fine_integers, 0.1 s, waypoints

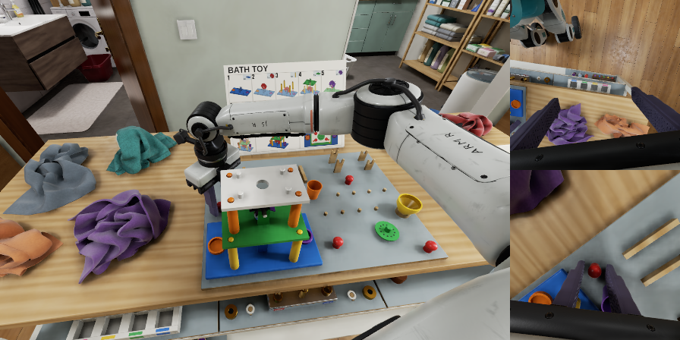R 533 -106 32, 0 0 -100, 47 -88 0, 38. L 330 329 355, 0 0 -100, 0 100 0, 128. Base. Head -24 43. Camera 146 -34 520, 67 -30 -68, -41 -91 0
53306,-10564,3191,30486,7548,51,3760,32986,32905,35455,-6,31414,2,12800,0,0,0,-4214,7504

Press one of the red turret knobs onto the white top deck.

53336,-10509,3223,30510,7638,-19,0,32986,32910,35453,-6,31415,1,12800,7,7,-1,-4243,7500
